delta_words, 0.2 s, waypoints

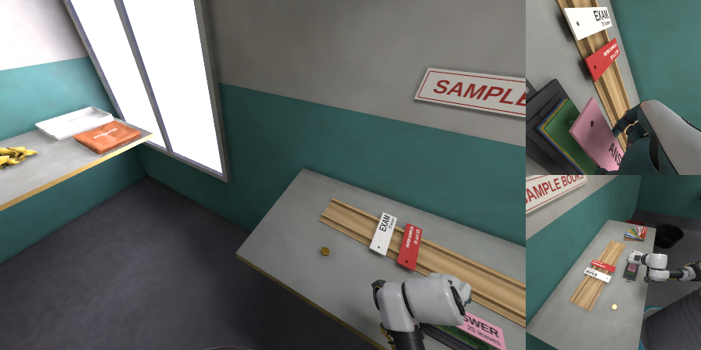R 448 586 181, 48 83 -29, 54 -1 84, 29, tips 15 16 124, 16 75 125, 6 45 63, -10 43 56, -22 42 51. Base. Camera 662, 0 64 77, 100 0 0

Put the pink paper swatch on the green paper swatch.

R down 3 away 1 close 15t501519497i502482496m500500500r500500500l501499501 B500501500
